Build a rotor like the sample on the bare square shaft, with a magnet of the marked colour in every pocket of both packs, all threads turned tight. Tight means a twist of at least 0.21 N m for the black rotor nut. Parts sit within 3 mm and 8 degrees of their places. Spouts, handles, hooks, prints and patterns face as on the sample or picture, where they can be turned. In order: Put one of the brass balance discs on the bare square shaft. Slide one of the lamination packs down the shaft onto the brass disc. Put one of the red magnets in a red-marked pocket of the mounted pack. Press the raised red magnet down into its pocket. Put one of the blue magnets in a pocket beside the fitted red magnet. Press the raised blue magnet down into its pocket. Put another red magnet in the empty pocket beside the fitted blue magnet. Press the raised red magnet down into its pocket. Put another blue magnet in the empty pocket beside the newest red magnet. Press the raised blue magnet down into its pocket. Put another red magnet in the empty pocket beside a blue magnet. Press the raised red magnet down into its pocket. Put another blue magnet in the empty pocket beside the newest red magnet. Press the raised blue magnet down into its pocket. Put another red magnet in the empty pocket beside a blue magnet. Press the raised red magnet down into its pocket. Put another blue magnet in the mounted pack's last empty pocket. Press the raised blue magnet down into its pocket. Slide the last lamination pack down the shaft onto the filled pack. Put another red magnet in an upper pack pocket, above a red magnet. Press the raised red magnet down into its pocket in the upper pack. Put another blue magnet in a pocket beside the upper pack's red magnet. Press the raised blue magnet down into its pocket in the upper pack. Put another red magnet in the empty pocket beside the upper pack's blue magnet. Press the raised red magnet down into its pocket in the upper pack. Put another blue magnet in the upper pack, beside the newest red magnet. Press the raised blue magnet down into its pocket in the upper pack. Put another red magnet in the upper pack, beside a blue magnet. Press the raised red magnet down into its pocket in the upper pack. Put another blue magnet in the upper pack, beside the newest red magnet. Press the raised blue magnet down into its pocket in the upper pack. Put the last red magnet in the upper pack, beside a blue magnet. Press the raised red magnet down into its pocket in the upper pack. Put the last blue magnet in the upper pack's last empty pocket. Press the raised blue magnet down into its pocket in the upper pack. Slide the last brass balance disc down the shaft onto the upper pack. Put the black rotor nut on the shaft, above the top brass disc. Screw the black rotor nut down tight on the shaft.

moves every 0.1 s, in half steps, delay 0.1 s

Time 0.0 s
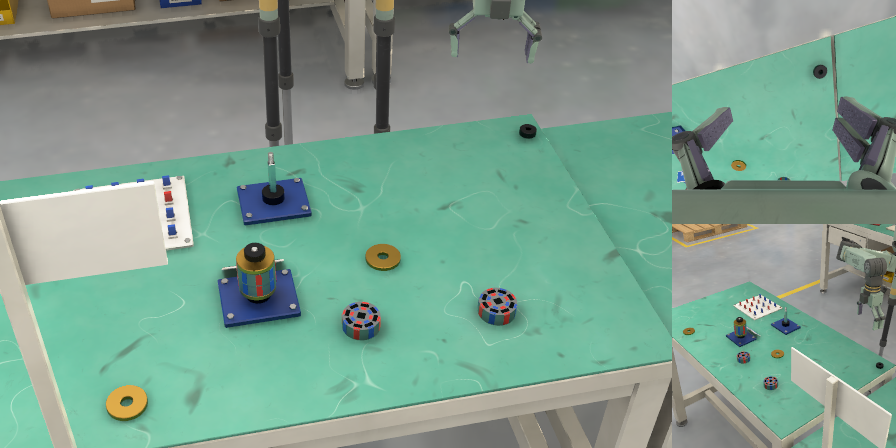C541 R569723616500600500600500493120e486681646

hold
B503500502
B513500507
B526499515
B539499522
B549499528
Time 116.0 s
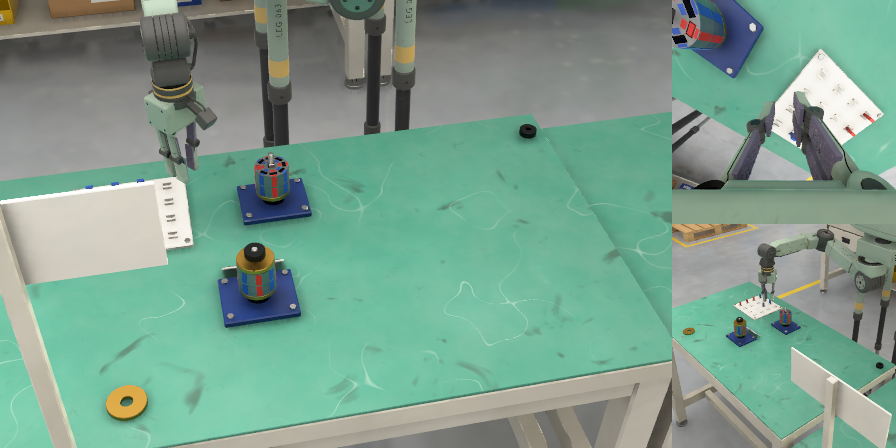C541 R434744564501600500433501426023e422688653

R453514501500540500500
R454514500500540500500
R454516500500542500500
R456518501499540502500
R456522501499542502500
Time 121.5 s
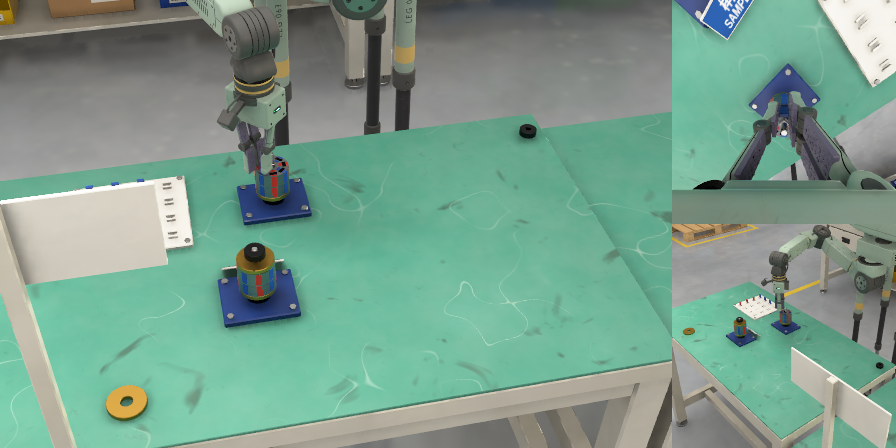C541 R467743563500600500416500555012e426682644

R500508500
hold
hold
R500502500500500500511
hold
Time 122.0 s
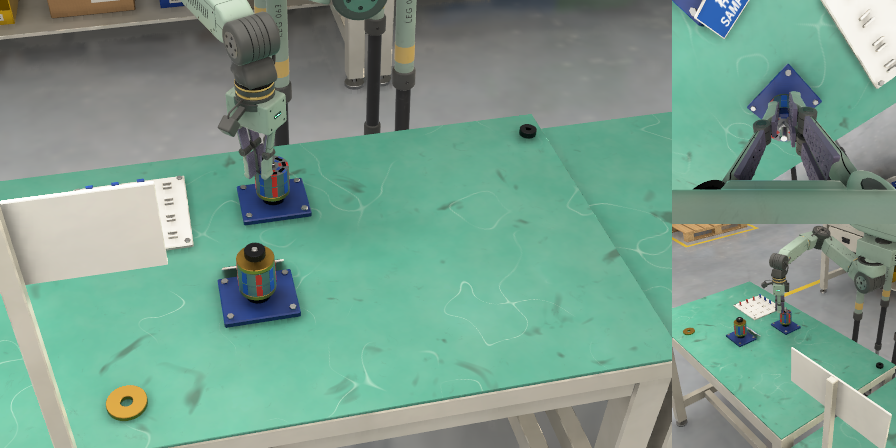C541 R467744563500600500416500555012e426682644

hold
hold
hold
hold
R498494499
R497482500
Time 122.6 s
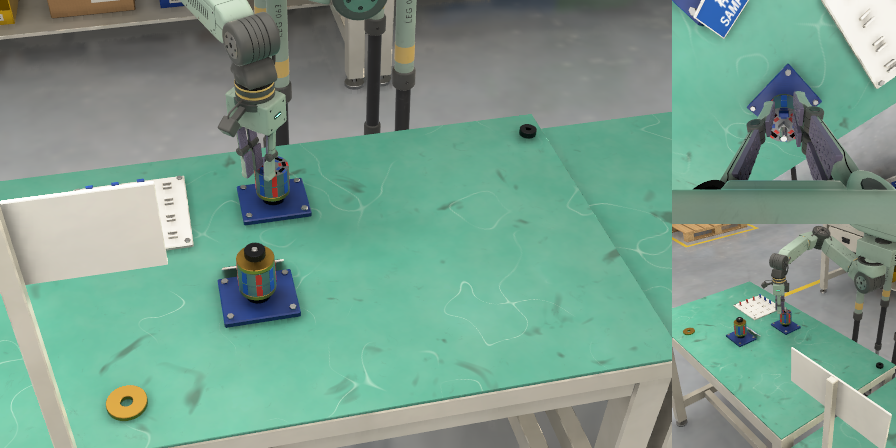C541 R467745563500600500416500555023e426682644

R492480507
R483490515
R482508516
R487522510
R498524503
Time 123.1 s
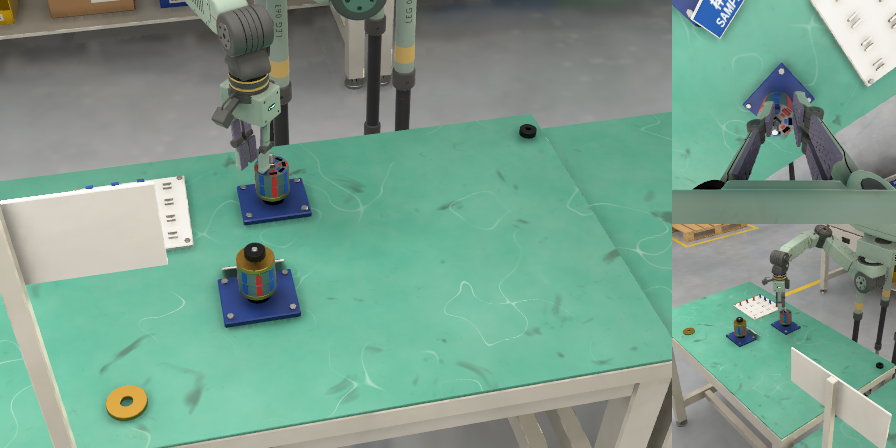C541 R464743566500600500416500555023e425682648

R499518502
hold
hold
R499492502
R496478499
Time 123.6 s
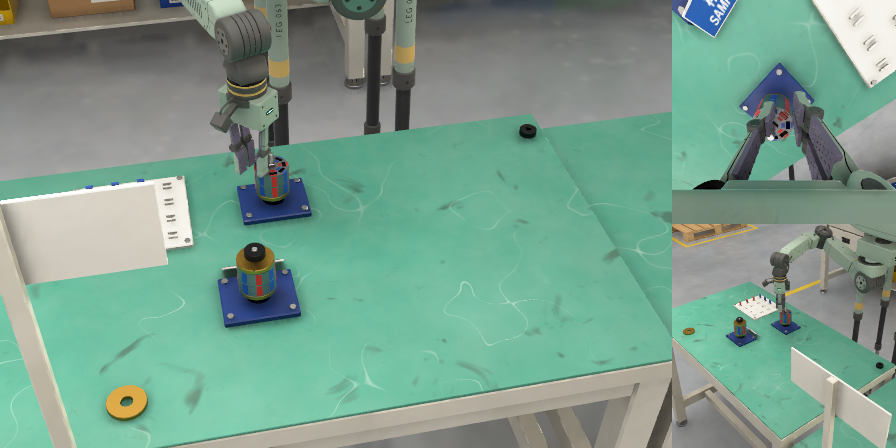C541 R464745566501600500416501555023e425682648

R475470493502496501500
R449474487500488500500
R419488479500478500500
R400502475500468500500
R396512474500462500500
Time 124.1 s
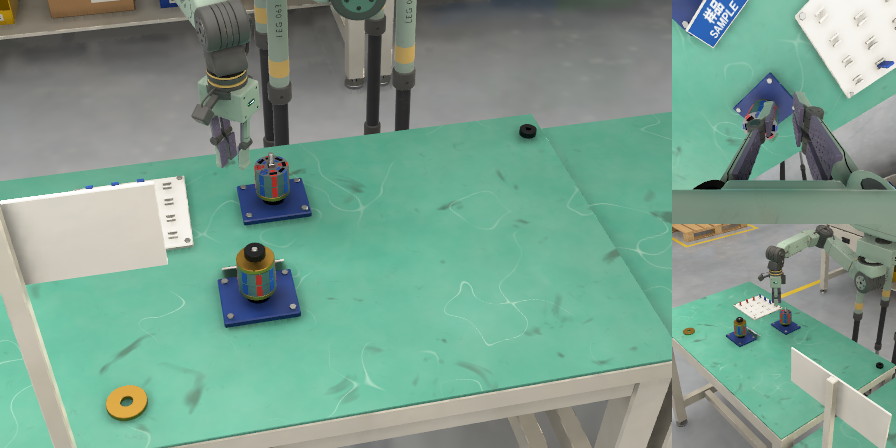C541 R451739563500600500411500545023e424684649

R396516474499462502500
R394518472499462502500
R391520473499462502500
R394520472500462503500
R394520472500460503500
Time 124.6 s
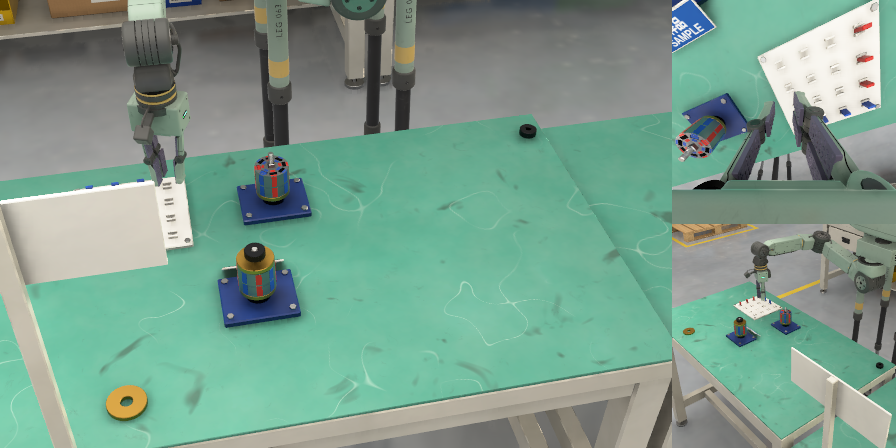C541 R427743557501600500401501516023e423690647

R397522472499462502500
R396530474499464502500
R406538474499472502500
R425546479499480502500
R456548488
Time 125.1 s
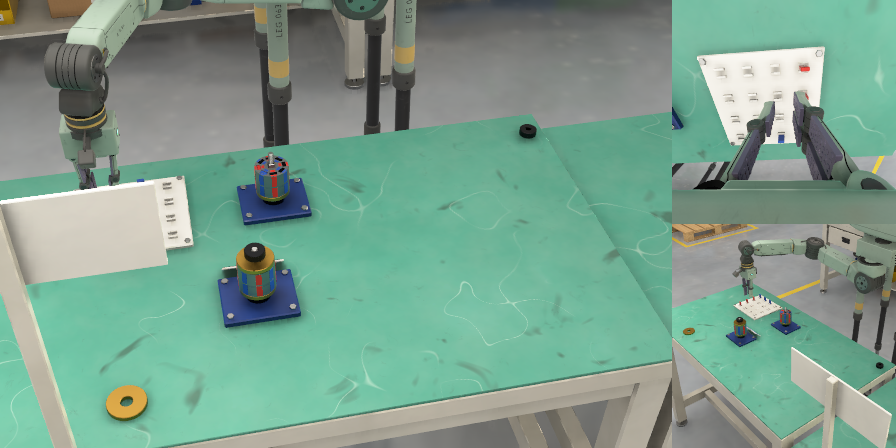C541 R398751550501600500401501483023e424698635

R484544495
R497534498
R501524498
R501512498
hold
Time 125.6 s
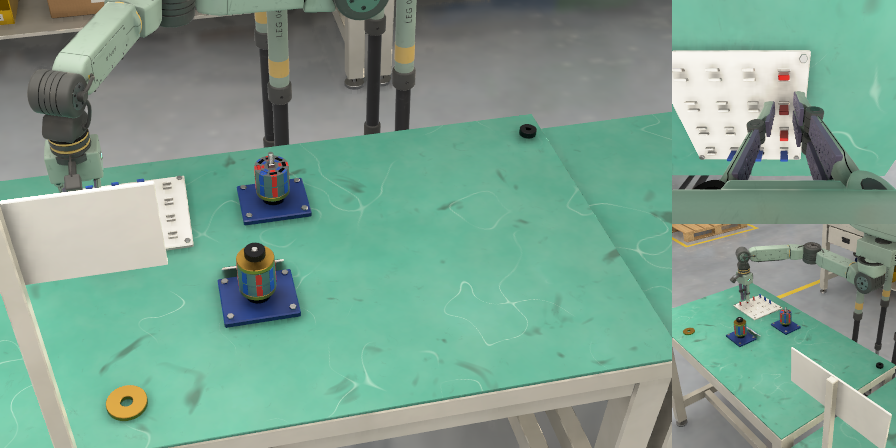C541 R395760549501600500402500481023e424702634

hold
R500500500
hold
hold
R500500500500500500484
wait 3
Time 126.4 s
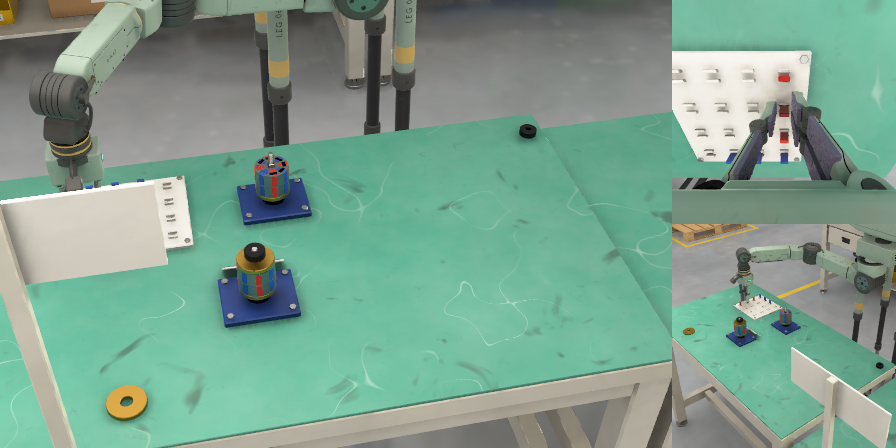C541 R395760549500600500402500481013e424702634

hold
hold
hold
hold
R500492500
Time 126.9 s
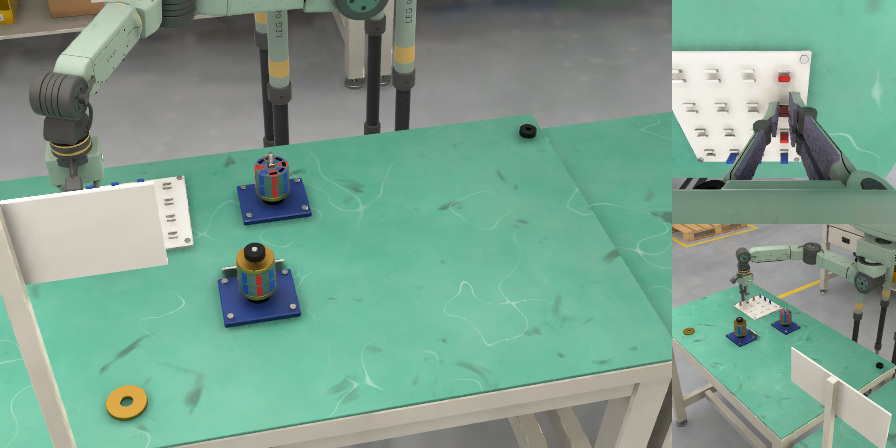C541 R395760549500600500402500481012e424702634

R500480500
R515466504
R541454507
R567452512
R586456514
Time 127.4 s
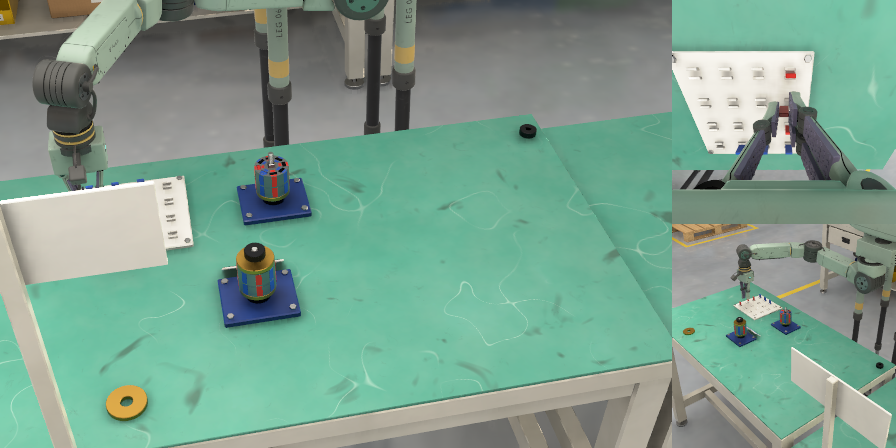C541 R398754550500600500402500481012e424699636

R593464518
R599468517
R603470518
R605470519
R600472518e502486504
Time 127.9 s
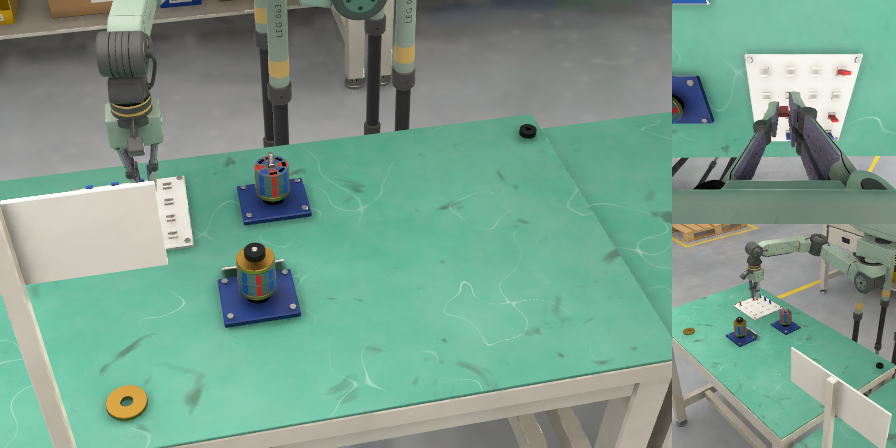C541 R425743554499600499402499481012e423690645

R603472518
R602472517
R603472518
R605472519
R603476518
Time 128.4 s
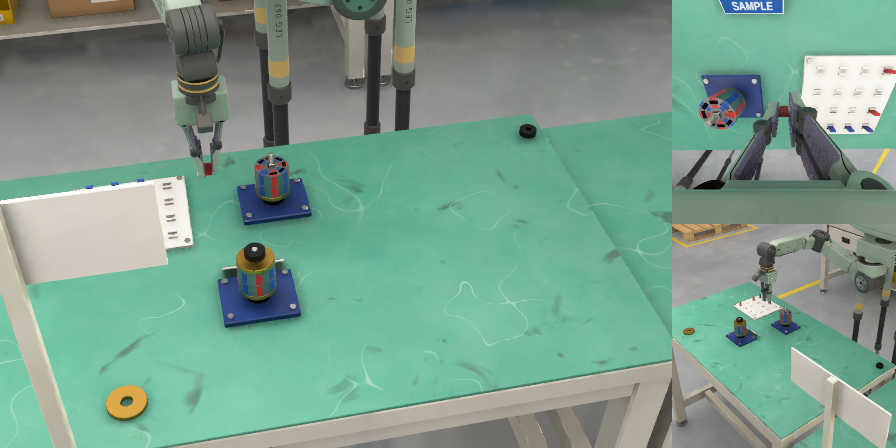C541 R449737558499600499402499481012e424686645

R599486517501498498500
R587504515
R565516511
R532524505
R506520499
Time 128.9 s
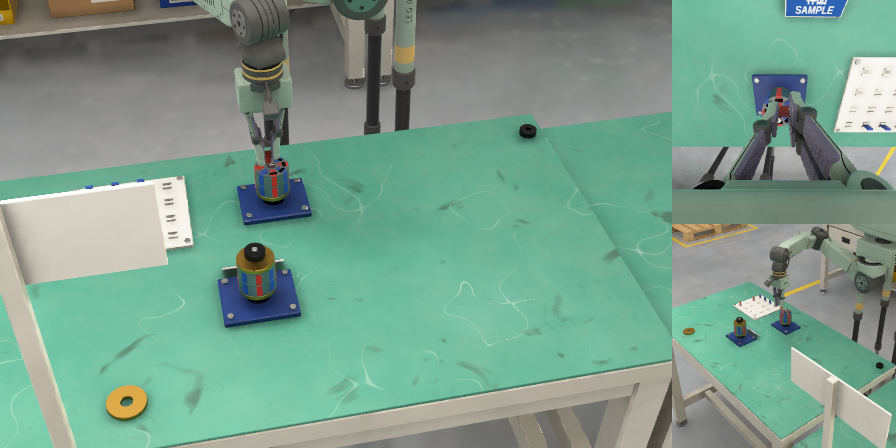C541 R473736563500600500402500480012e427683640

hold
hold
hold
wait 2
R500508500
R500518500
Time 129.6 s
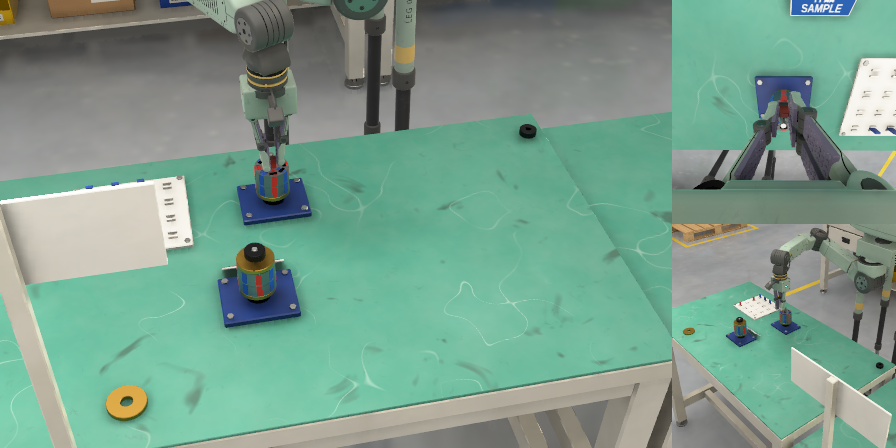C541 R473738562500600500402500480012e426684640

R500522500
R500518500
R500520500
R500524500
R500518500
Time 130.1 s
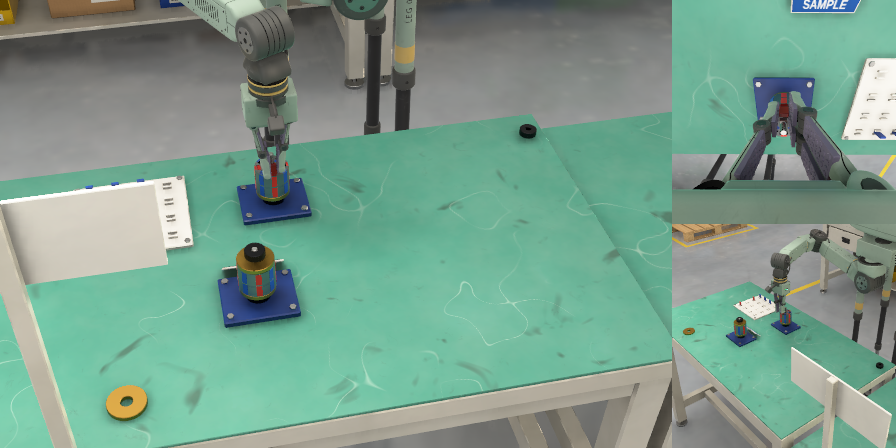C541 R473743562500600500402500480012e426686640

hold
hold
R500502500500500500511
hold
hold
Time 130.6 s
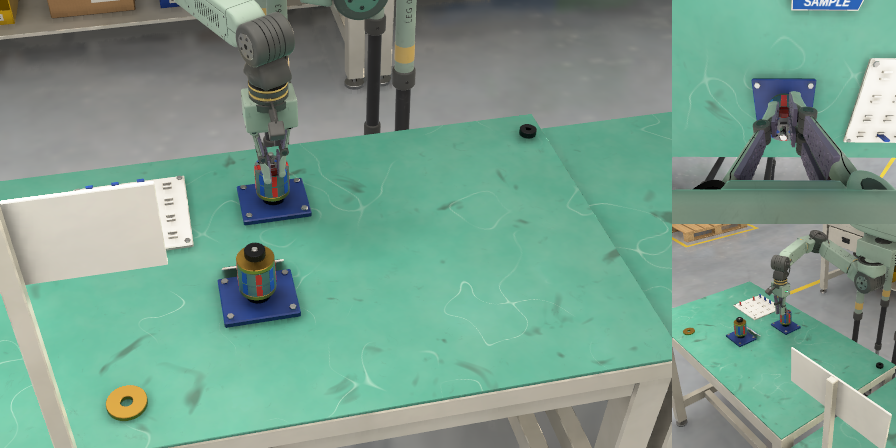C541 R473745562500600500402500480017e426687640

hold
R498498499
R498488499
R494478498
R483482499
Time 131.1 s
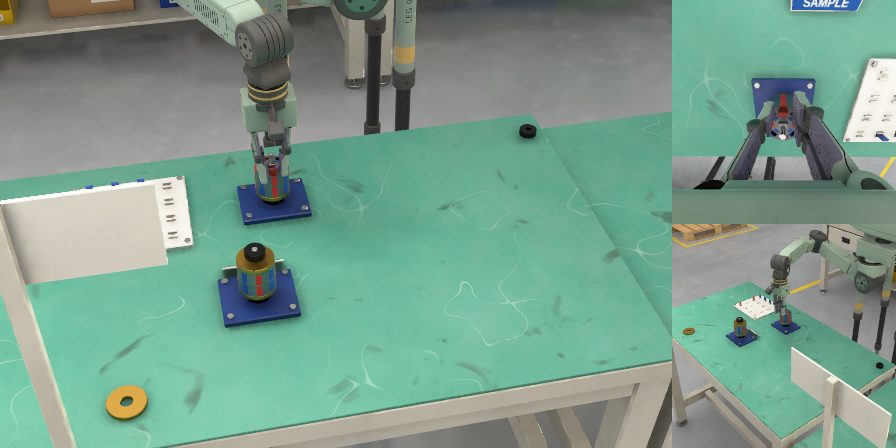C541 R472742562500600500402500480023e426686640

R474496500
R480518499
R490530500
R497524500
hold
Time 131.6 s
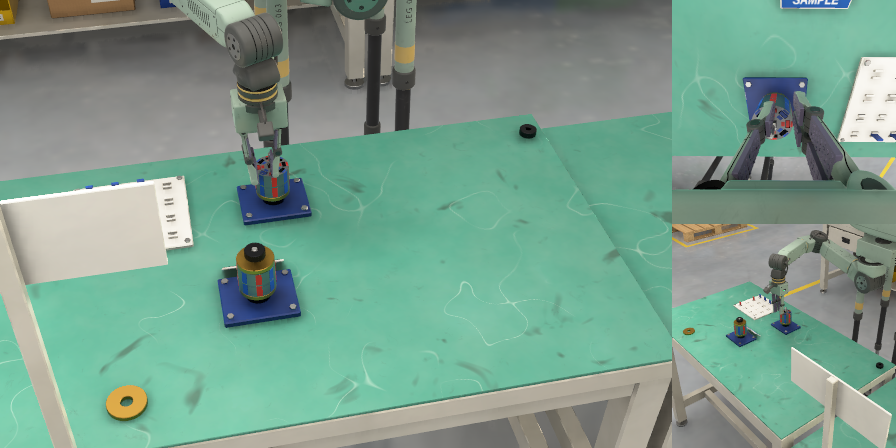C541 R468745562501600500402501480023e425687641

hold
hold
R500492500
R498474499
R494450501
R483440505
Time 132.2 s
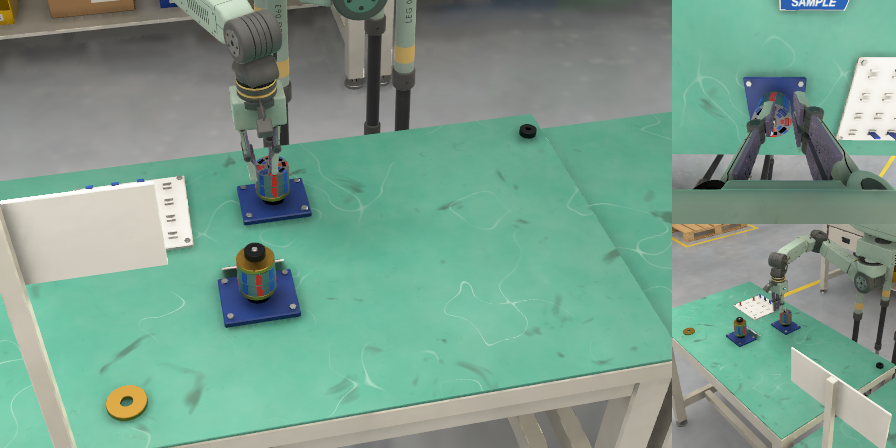C541 R468740562500600500402500480023e426685642

R454462510
R422492518
R406516522
R405524524
R406528522
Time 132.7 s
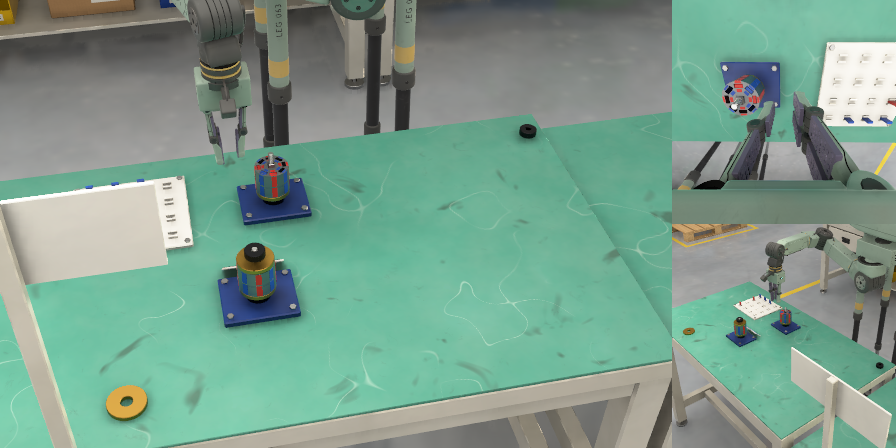C541 R449737567501600500402501480023e423687653

R407528521
R407530521
R406530522
R407528521
R407532521
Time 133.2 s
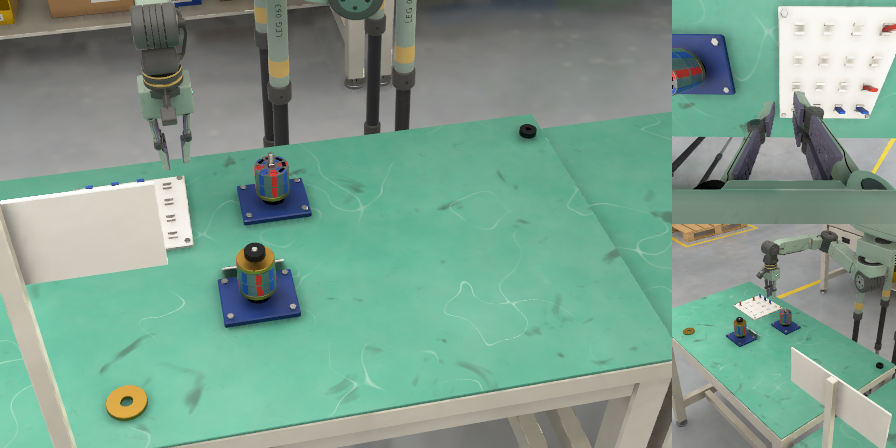C541 R425745572501600500402501480023e421693662

R422542518
R439556516
R467554507
R489546501
R498532499499502502500
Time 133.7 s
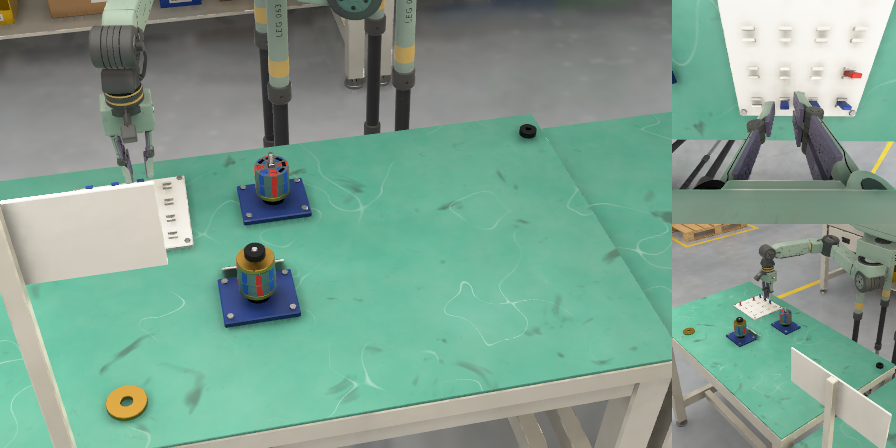C541 R412756575501600500402501480023e420699665

R500524500
hold
hold
hold
hold
hold
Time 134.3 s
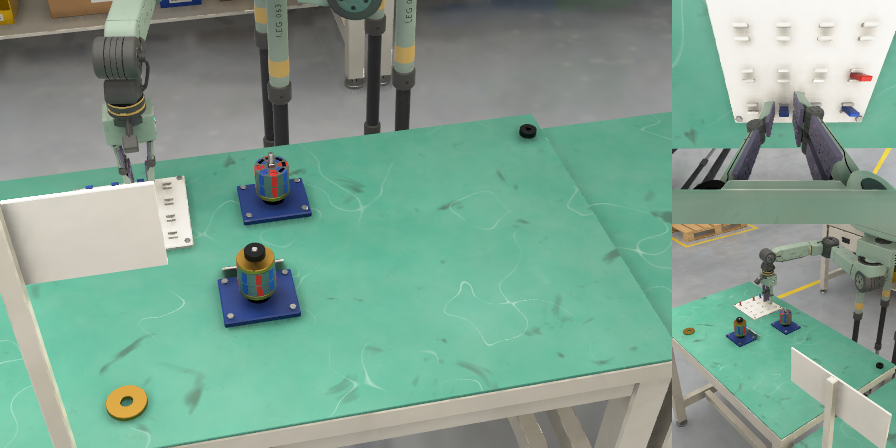C541 R412760575500600500402500481023e419701666

R500500500500500500484
hold
hold
hold
hold
hold
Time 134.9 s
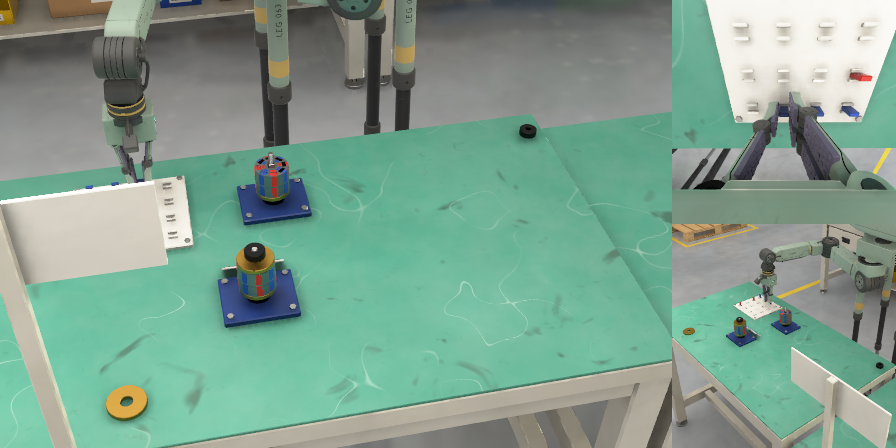C541 R412760575500600500402500481012e419701666

hold
hold
R500494500
R500482500
R511464499
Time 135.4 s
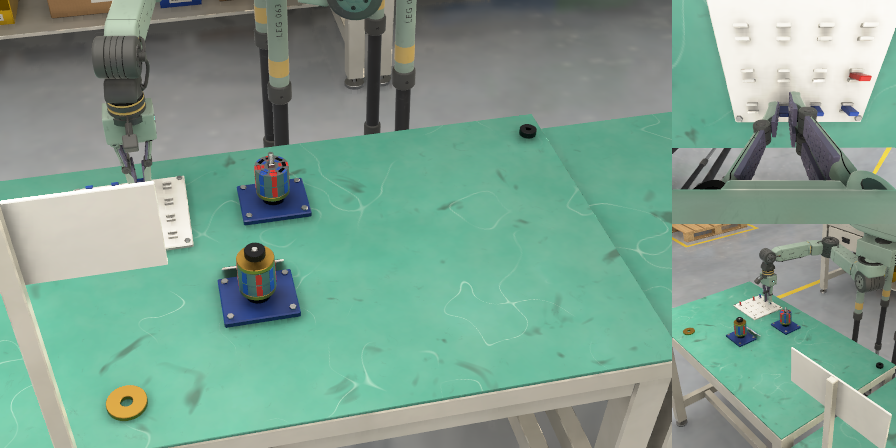C541 R412759575500600500402500481012e419701666

R531446496
R555442492502494501500
R576448488500484500500
R588458486501472498500
R591462485501464498500
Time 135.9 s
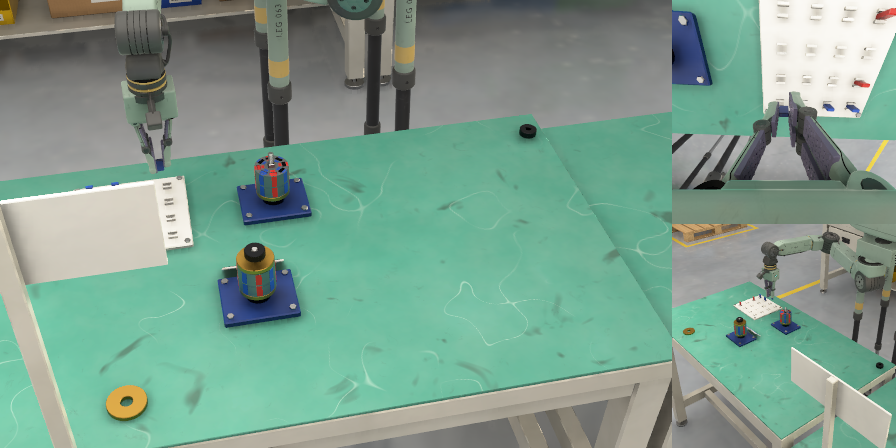C541 R427746573500600500404500471012e421693663

R594464485501460498500
R592462486500458500500
R591462488500460500500
R591462488501460498500
R590464487501460498500
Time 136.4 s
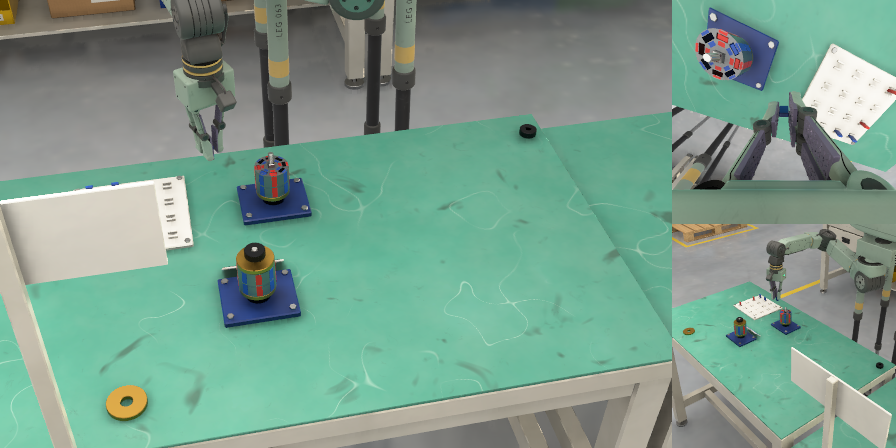C541 R448737570499600500419499441012e422689656

R591462485501458498500
R594464485501462498500
R595468486498466499500
R578496488498478499500
R552534493
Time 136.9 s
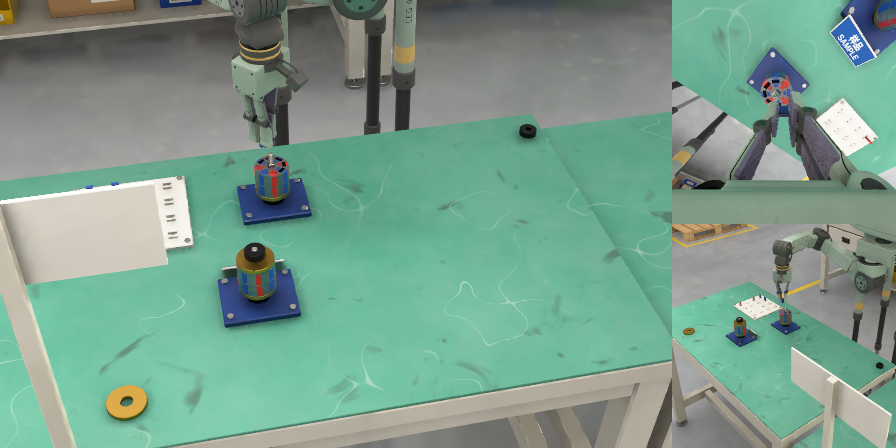C541 R474728566499600500444499417012e426684641

R525556497501498498500
R508548499
R500526500
R500510500
hold
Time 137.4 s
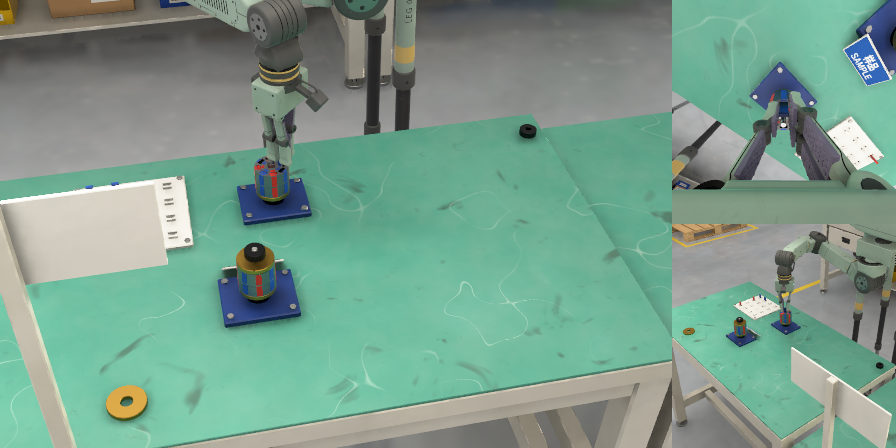C541 R477738566500600500445500417012e426688639

hold
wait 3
R500508500
R500516500
R500520500
R500518500
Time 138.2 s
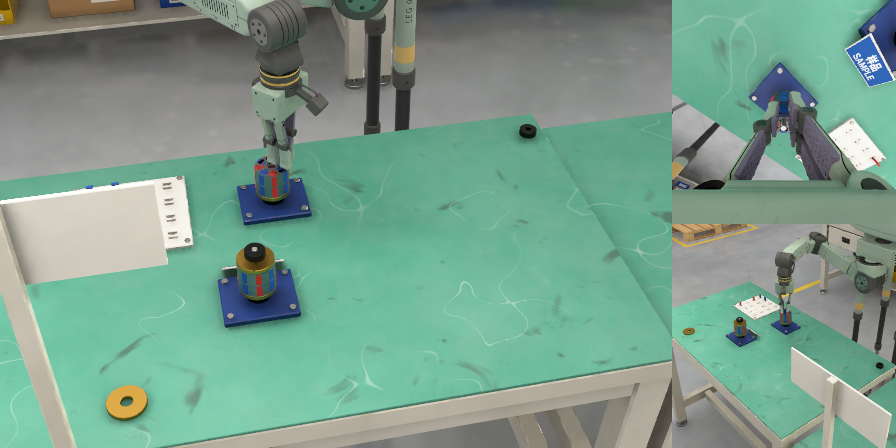C541 R477740565500600500445500417012e425689639

R500522500
R500524500
R500518500
hold
hold
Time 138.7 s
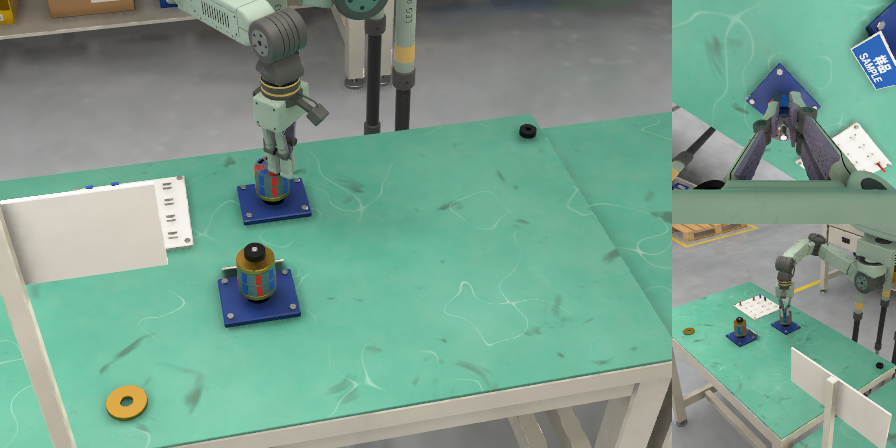C541 R477744566500600500445500417012e425691639

hold
R500502500500500500511
hold
hold
hold
R500500500
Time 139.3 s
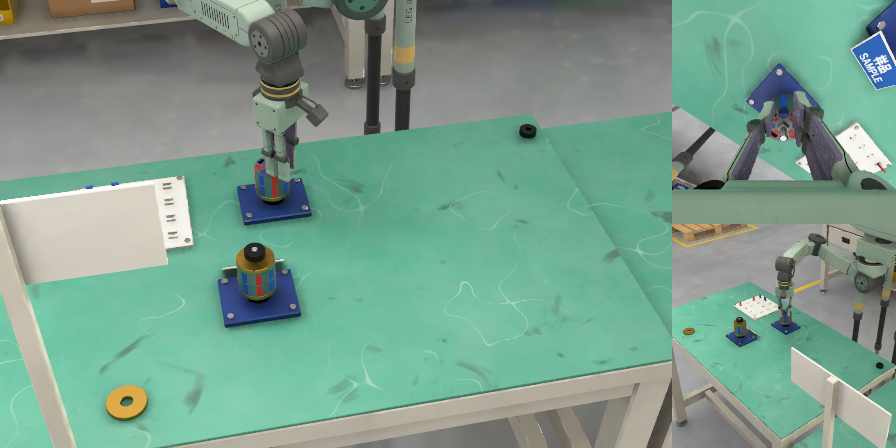C541 R477745566500600500445500417023e425691639

hold
R498494499
R497482498
R493480492
R485490483
R485506480
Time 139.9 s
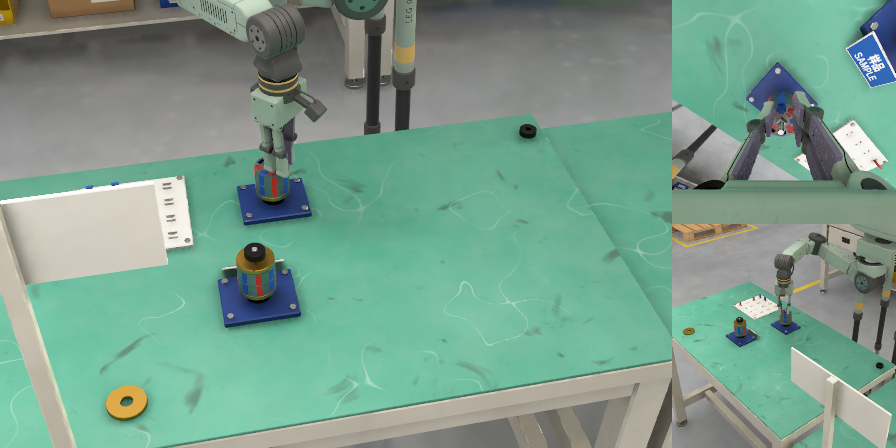C541 R476742564500600500445500417023e425690639

R490522487
R498526496
hold
hold
R500492500
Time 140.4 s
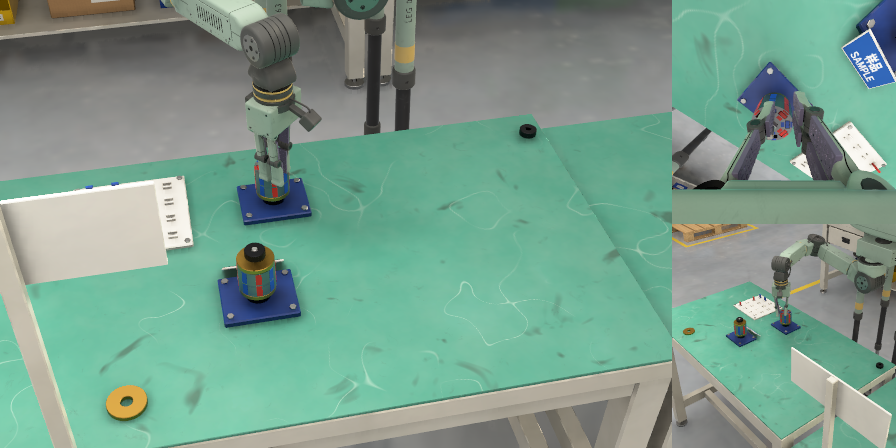C541 R474745562500600500445500417023e425691637

R498474499
R493450499499504502500
R483440502500510500500e504478508
R452458500500518500500
R418486497500524500500
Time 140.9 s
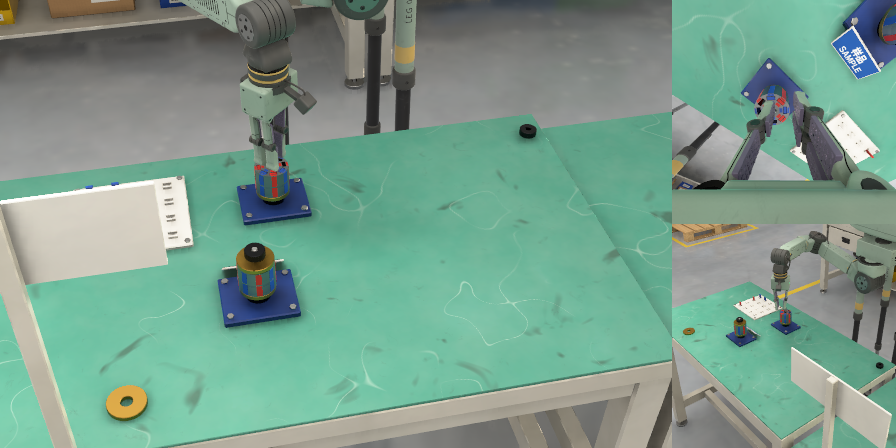C541 R472735562500600500441500419023e426687638

R400508495500526500500
R398518496500528500500
R398522496500528500500
R397522498499528502500
R400520497499528502500
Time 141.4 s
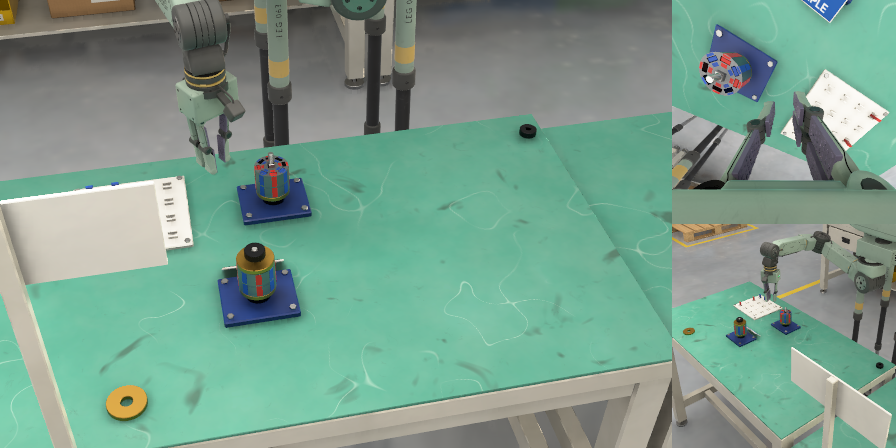C541 R446738561501600500423501436023e423690647

R398520496499528502500
R397522495500528500500
R397522495502528501500
R400522497500528503500
R400520497499528502500
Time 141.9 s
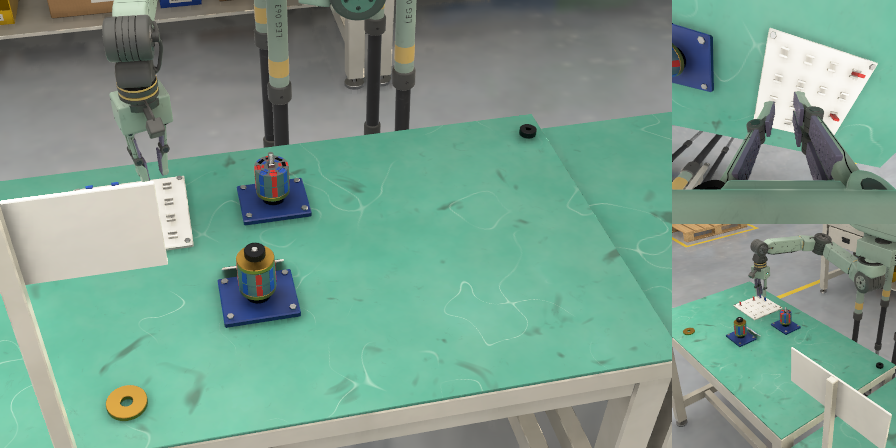C541 R417744561501600501408501460023e422694650

R398522496499528502500
R403524494499526502500
R414538496500522503500
R436550498499514502500
R464552497
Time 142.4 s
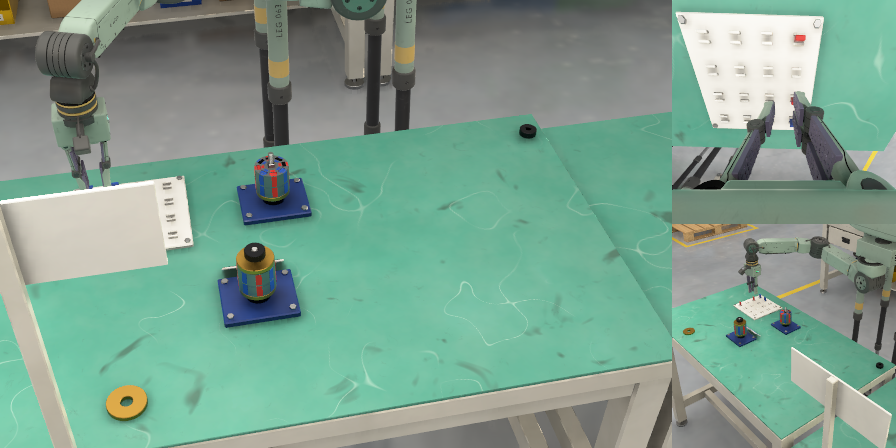C541 R394752560501600500402501480023e422699646

R487546497
R500534497
R501524498
R500510500
hold
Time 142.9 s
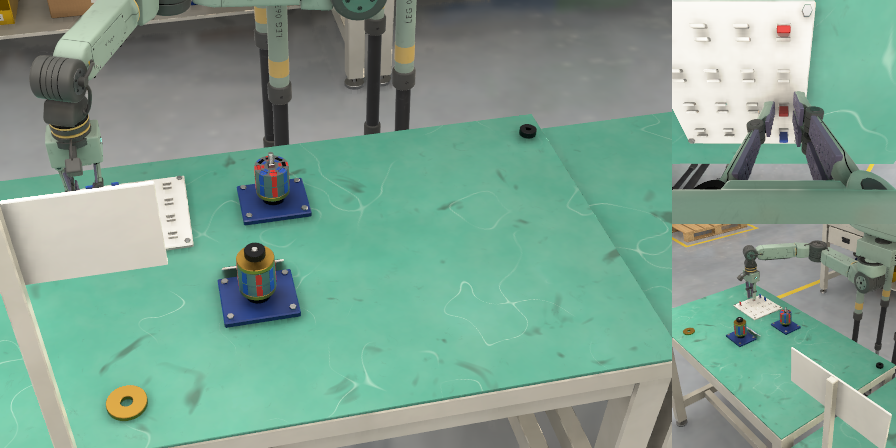C541 R392760560500600500402500480023e421702645

hold
hold
hold
R500500500500500500484
hold
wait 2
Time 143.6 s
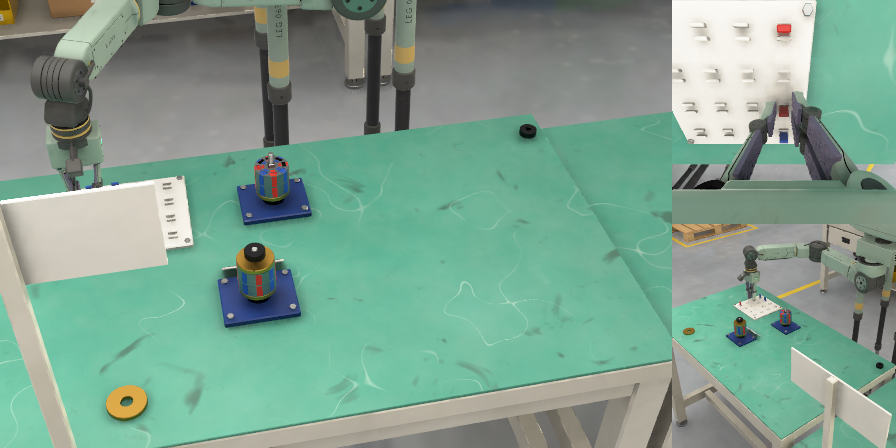C541 R392760560500600500402500480013e421703646

hold
hold
hold
hold
R500494500
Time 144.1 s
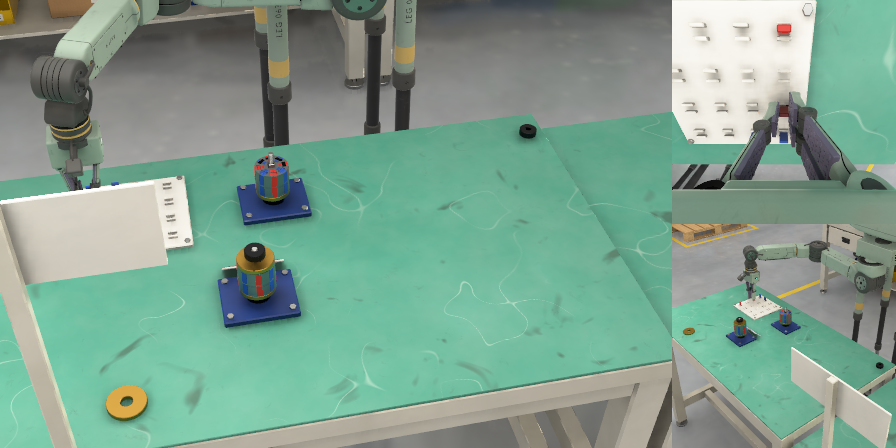C541 R392760560500600500402500480012e421703646

R500482500
R512464502500494500500
R530450504500480500500
R551448507502468501500
R569458509503462500500
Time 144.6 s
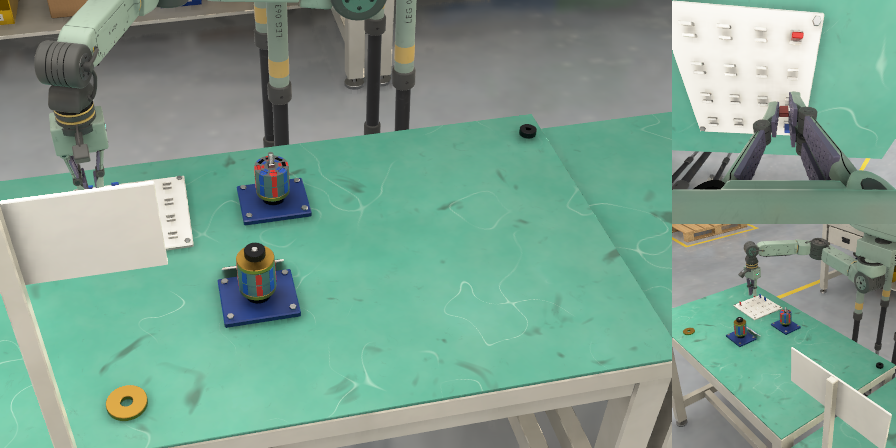C541 R398751561499600500405499468012e421698648

R579468509501460498500
R583474512501460498500
R585474511501460498500
R587474513501458498500
R584474510500460497500
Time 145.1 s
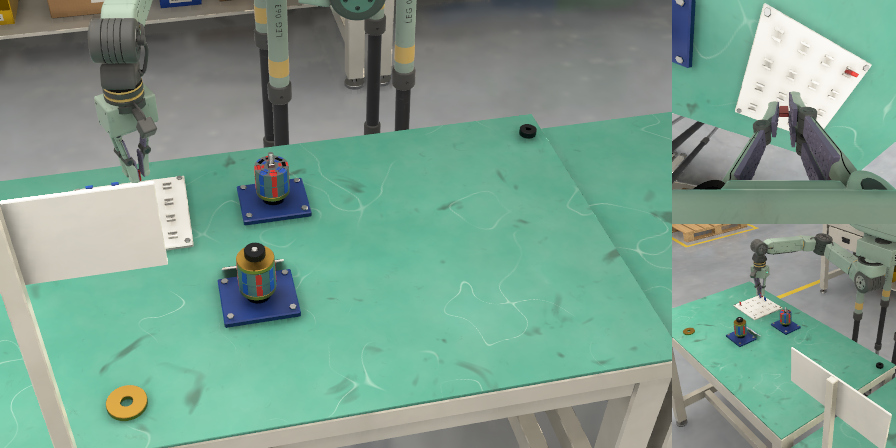C541 R419743563499600500423499437012e421693653

R587474510500458497500
R584474510501460498500
R583474512501460498500
R583474512501460498500
R584474510501460498500
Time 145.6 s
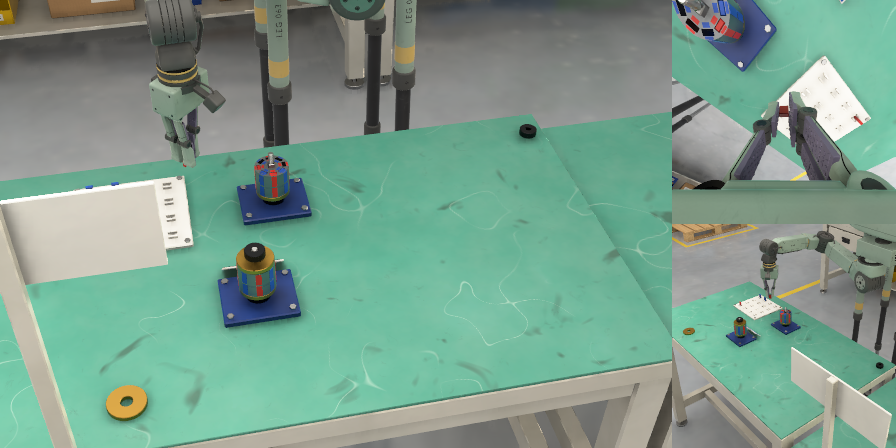C541 R441737566500600500451500413012e422690653

R584474510500458500500
R584474510500458500500
R583474512501460498500
R585474511501460498500
R585478511501460498500
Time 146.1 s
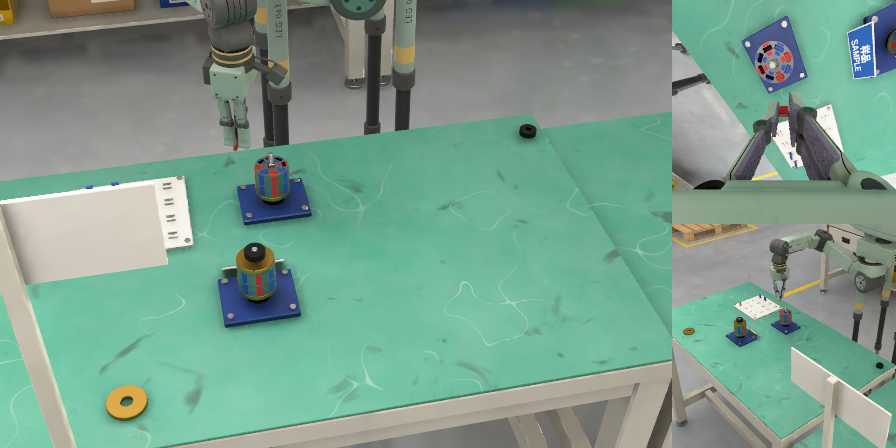C541 R463730569499600500486500401012e424687648

R585484511501460498500
R569506509501460498500e507498472
R545540505500464500500e502496491
R519554502498474499500e498508499
R507544501e496514502
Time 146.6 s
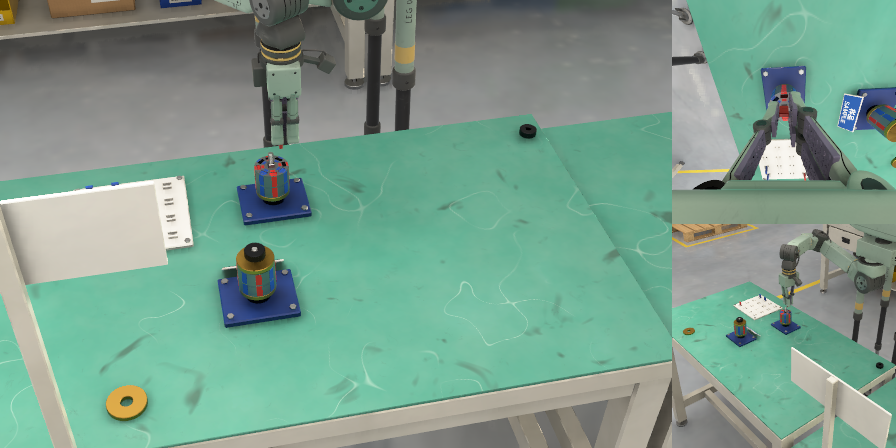C541 R478734571499600500518500402012e425686642

R500526500
R500510500500500500500
hold
R500500500
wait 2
R500508500
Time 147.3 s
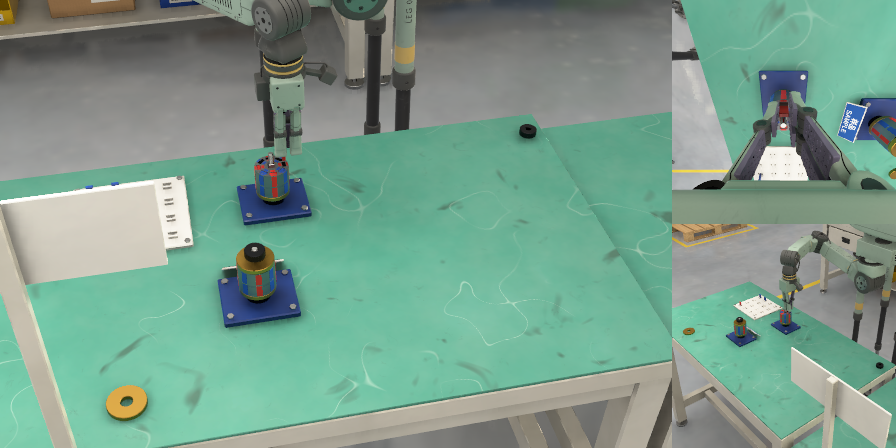C541 R478738571500600500520500402012e424688643

R500518500500498500500
R499520502
R500518500
R500522500
R500524500
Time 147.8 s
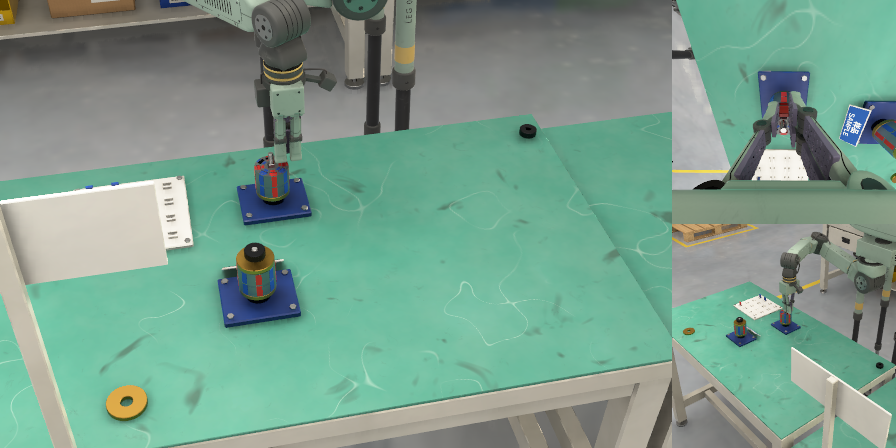C541 R478742571500600500521500402012e424690642

R500518500
hold
hold
hold
R500502500500500500511
hold
